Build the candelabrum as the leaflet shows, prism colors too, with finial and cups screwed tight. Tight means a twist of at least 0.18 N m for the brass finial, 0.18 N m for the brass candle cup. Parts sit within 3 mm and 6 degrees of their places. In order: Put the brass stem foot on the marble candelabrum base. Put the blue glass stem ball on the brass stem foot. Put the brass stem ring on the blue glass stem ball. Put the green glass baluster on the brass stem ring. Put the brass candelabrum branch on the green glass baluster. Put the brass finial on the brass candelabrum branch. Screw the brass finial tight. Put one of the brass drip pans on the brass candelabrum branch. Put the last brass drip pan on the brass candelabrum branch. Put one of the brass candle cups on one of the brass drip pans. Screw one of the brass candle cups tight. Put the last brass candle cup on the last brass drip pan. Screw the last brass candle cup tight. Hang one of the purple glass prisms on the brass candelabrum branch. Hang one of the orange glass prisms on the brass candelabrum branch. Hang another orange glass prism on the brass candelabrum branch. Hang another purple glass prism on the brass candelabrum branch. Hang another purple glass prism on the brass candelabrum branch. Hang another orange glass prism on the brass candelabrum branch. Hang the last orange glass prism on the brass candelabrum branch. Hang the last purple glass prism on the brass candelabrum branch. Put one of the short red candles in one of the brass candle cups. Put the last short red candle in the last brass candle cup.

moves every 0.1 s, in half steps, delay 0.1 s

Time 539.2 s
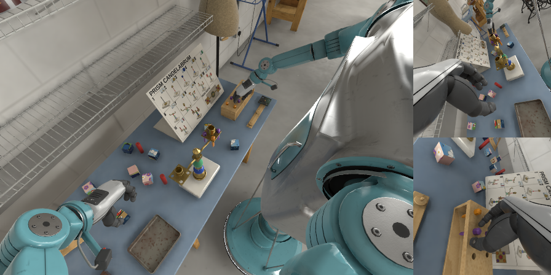C556 R540694439489597523411500454016t515525624i515569626m506543574e616603416 L450625282500600500480500402040t515481624i524426626m506426625e485559206

Rt500505500i500494500
Rt500504500i500494500
Rt500504500i501493500
R500500500t500505500i500497500
Rt500505500i500499499
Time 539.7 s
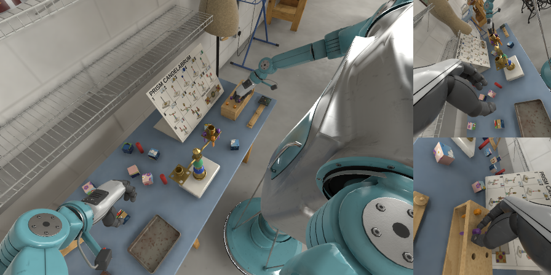C556 R540694439488597523411500454005t515532625i516560626m506543574e616603416 L450625282500600500480500402040t515481624i524426626m506426625e485559206

Rt500503499i501493498
Rt501506497i502488496m500500498
Rt501510496i503484495m500500497
Rt501511496m500500497
Rm500500497
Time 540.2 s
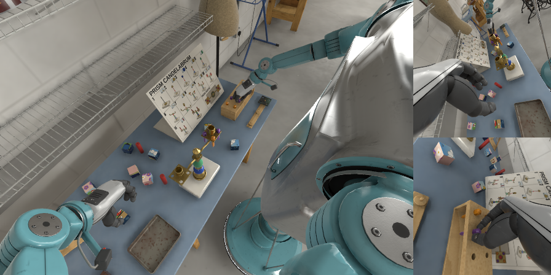C556 R540694438489597523411500454002t515534624i516559626m506543573e616603416 L450625282500600500480500402040t515481624i524426626m506426625e485559206

Rm500500497
R502486500m500500497e506484511
R502462500e516466523
R502438500m500500497e525450531
R500422500
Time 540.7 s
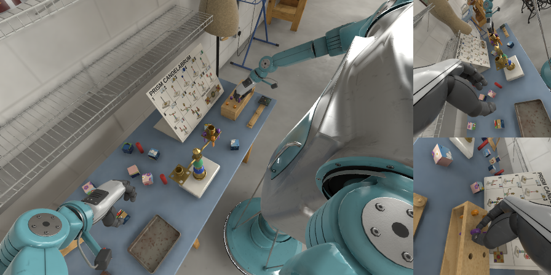C556 R540690439489597523411500454002t516534624i517558626m506543568e617600418 L450625282500600500480500402040t515481624i524426626m506426625e485559206

R493420495500498500500
R478424486500494500500i501487496m500500497
R456434472498488500500
R431442462498482500500
R419448452500478500500t501512497m500501498
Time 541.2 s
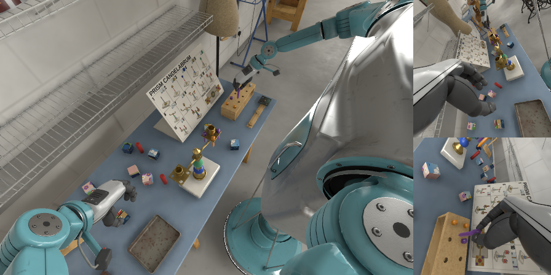C556 R535671436488596523413501451002t515533624i516558626m507544564e621588425 L450625282500600500480500402040t515481624i524426626m506426625e485559206

R416448445500478500500
R419450442500480500500
R424450436498480500500
R431448429498478500500
R436448424500476502500e441498500
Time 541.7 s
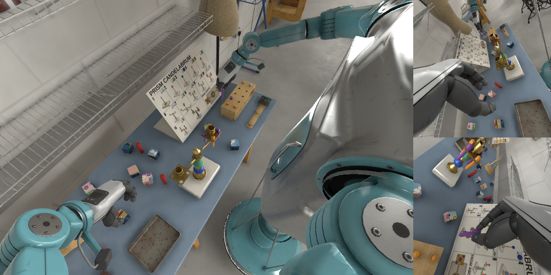C556 R514658421484597520424501435003t515533624i516558626m507545563e607591425 L450625282500600500480500402040t515481624i524426626m506426625e485559206

R440450421500476502500
R447450418500476500500
R450450414500476500500
R452450413500476500500
R454452411498476500500
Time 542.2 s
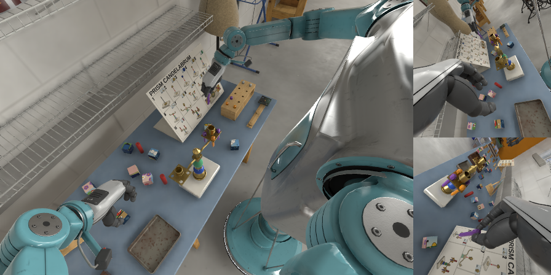C556 R499644400479597516440500420003t515533624i516558626m507545563e591591424 L450625282500600500480500402040t515481624i524426626m506426625e485559206

R459454408498476500500
R461456406500476500500
R464460403500476500500
R468464399500476500500
R473470398500476500500
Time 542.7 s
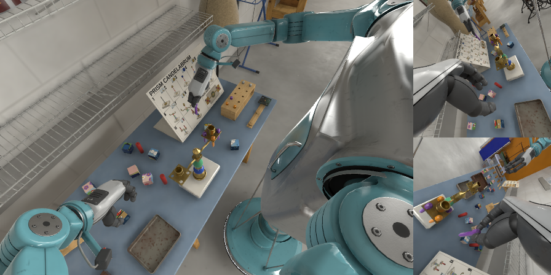C556 R489632375477597511459500409003t516533624i516558626m507545563e573590417 L450625282500600500480500402040t515481624i524426626m506426625e485559206

R477476395500478500500e436490461
R484482392498478500500
R490488391498478502500
R496496390500478502500
R498500392500478500500
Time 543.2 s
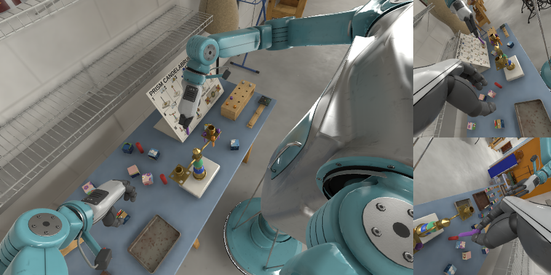C556 R484627347475597505478500402003t516533624i516558626m507545563e557589406 L450625282500600500480500402040t515481624i524426626m506426625e485559206

R500504394500478500500
R501516413500482500500
R501530445500490500500
R500530476498496502500
R499516492
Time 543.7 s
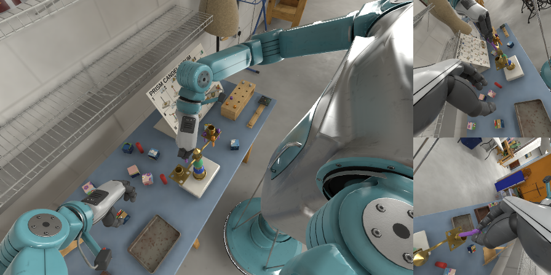C556 R484630323475597502495501400003t516533624i516558626m507545563e547591392 L450625282500600500480500402040t515481624i524426626m506426625e485559206

hold
hold
R500520500
R500540498500500498500
R500550498
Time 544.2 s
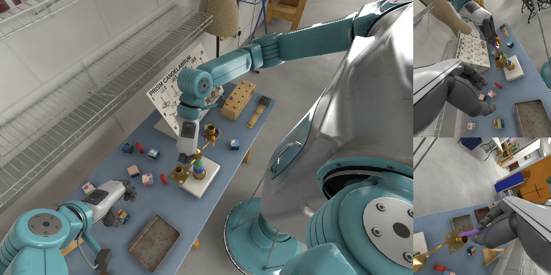C556 R483633322474597501495500400003t516533624i516558626m507545563e548593391 L450625282500600500480500402040t515481624i524426626m506426625e485559206

R500548500
R500544500
R500542498
R500546500
R500550500
